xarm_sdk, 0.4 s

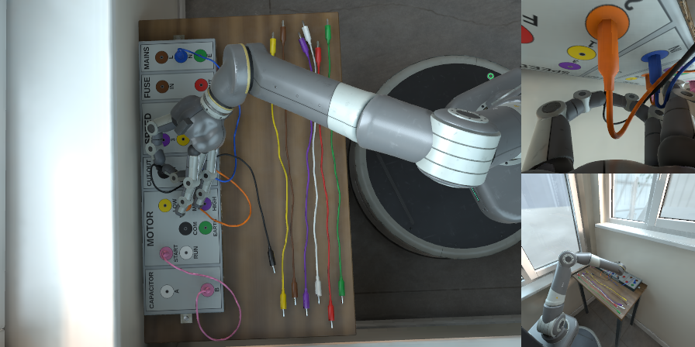R 733 -226 81, 79 24 -57, -24 97 7, 3, tips 0 -16 161, 30 95 177, 0 10 161, -30 94 176. Base. Camera 614 12 1373, -4 -11 -99, -90 43 -1
arm.set_servo_cartesian([732.5, -226.1, 81.0, 173.0, 55.2, -171.9])
arm.set_gripper_position(16)
arm.move_thumb(0.0, -16.0, 160.6)
arm.move_index(30.3, 94.6, 176.6)
arm.move_middle(0.0, 10.2, 160.6)
arm.move_ring(-30.3, 94.0, 176.3)
base.move(0.0, 0.0, 0.0)

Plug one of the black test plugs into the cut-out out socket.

arm.set_servo_cartesian([733.1, -226.4, 75.2, 173.9, 56.0, -170.7])
arm.set_gripper_position(0)
arm.move_thumb(0.0, 4.4, 145.2)
arm.move_index(30.3, 93.5, 177.2)
arm.move_middle(0.0, -18.8, 138.2)
arm.move_ring(-30.3, 93.5, 177.0)
